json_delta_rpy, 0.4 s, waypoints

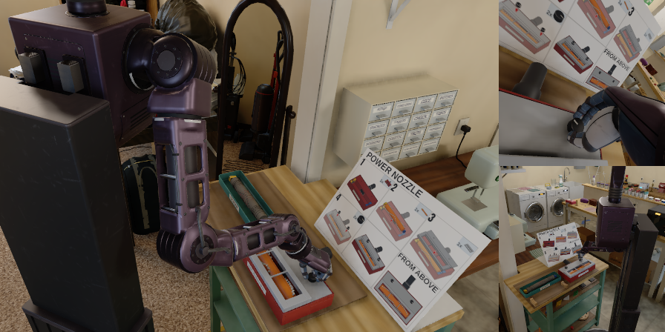R 211 -431 73, 0 1 -100, 38 -92 -1, 18, tips 14 24 105, 21 54 106, 5 54 105, -8 36 48, -19 35 44. Base. Camera -482 -496 854, 78 29 -56, 37 -93 4

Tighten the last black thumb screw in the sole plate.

{"arm": {"position": {"x": 0.5, "y": -0.3, "z": -0.5}, "rotation": {"roll": -0.4, "pitch": 0.2, "yaw": -1.8}, "grip": 0.02, "thumb": {"thumb_x": 0.0, "thumb_y": 12.5, "thumb_z": -4.0}, "index": {"index_x": -2.2, "index_y": -10.1, "index_z": -3.1}, "middle": {"middle_x": 0.0, "middle_y": -5.7, "middle_z": -1.9}, "ring": {"ring_x": 0.0, "ring_y": 0.0, "ring_z": -1.0}, "little": {"little_x": 0.0, "little_y": 0.0, "little_z": -1.0}}}
